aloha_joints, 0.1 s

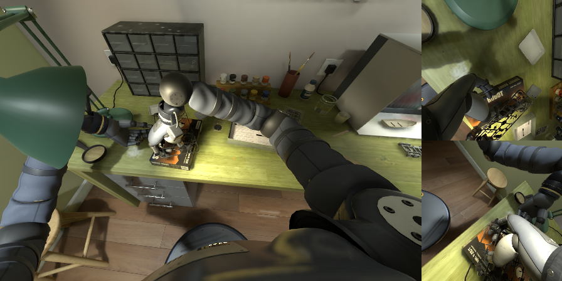R joints 69 16 -61 109 75 -94 -1, 412 31 77, -1 -25 -97, 9 96 -25, 31, tips 15 18 124, 23 68 125, 6 59 121, -10 43 56, -22 42 51. L joints 40 35 -24 106 76 -92 128, 529 103 85, 4 -96 -26, -24 -27 93, 24, tips 15 -28 124, 23 -66 125, 6 -66 125, -10 -40 66, -21 -39 60. Torso joints 514. Camera 123 -20 469, 60 -17 -78, -27 -96 0
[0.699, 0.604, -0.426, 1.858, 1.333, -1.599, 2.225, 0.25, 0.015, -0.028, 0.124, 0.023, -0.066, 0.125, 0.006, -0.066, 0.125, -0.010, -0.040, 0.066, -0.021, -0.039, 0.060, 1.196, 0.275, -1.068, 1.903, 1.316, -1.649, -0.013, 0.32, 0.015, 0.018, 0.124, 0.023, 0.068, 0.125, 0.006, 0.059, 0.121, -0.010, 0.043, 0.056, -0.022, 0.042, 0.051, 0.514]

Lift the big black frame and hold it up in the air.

[0.736, 0.584, -0.455, 1.846, 1.297, -1.614, 2.263, 0.25, 0.015, -0.027, 0.124, 0.023, -0.066, 0.125, 0.006, -0.066, 0.125, -0.010, -0.040, 0.065, -0.021, -0.039, 0.060, 1.221, 0.263, -1.090, 1.872, 1.313, -1.685, -0.010, 0.16, 0.019, 0.046, 0.117, 0.022, 0.057, 0.123, 0.006, 0.058, 0.121, -0.011, 0.043, 0.056, -0.021, 0.041, 0.052, 0.514]
